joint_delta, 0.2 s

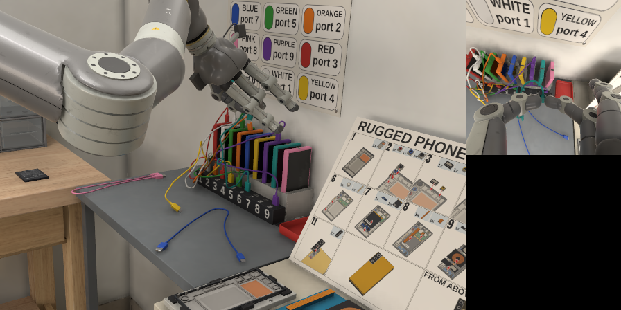R joints 80 111 100 119 74 -103 -12, 654 -244 248, 59 -27 -77, -29 -95 11, 4, tips 0 -16 159, 30 95 176, 0 12 161, -30 102 174. Torso joints 914. Base. Camera -263 -810 473, 80 53 -29, 56 -83 4

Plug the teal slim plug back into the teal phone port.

R504510461490348623491496t500511493i500500500m500481488r500507496 T499 B500500500
